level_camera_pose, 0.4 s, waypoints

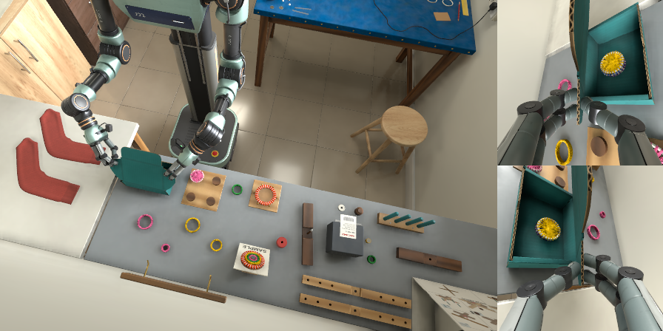R -480 1011 425, 44 61 -66, -19 -65 -74, 0, tips 0 -7 145, 12 9 147, -12 8 146. L -261 1010 376, -67 61 -41, 14 65 75, 0, tips 0 8 145, 12 -9 146, -12 -7 146. Base. Camera 1131, 3 92 38, 100 -3 0
R380753356544561434481435426000t500500500i500500500m500500500 L435753344433561459514565575000t500500500i500500500m500500500 B500500500

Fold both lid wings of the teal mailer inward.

R382761362544532416489409460000t500508496i500492497m500494498 L436761350424532443507591541000t500494497i500506498m500505498
